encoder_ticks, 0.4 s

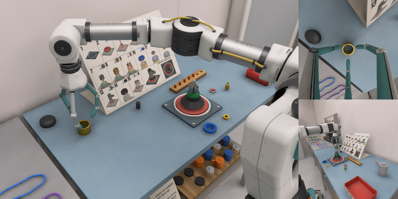R joints 101 -12 -93 41 -84 91 33, 608 214 60, 0 0 -100, -94 -35 0, 60, tips 0 -36 200, 31 18 199, -31 18 199. Torso joints 282. Base. Camera -90 495 705, 60 -51 -62, -65 -76 -1
3192,1908,995,2511,1089,3089,2420,60,0,-36,200,31,18,199,-31,18,199,282,0,0,2048

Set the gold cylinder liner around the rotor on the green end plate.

3185,1909,992,2511,1085,3082,2420,59,0,-36,200,31,18,199,-31,18,199,282,0,0,2048
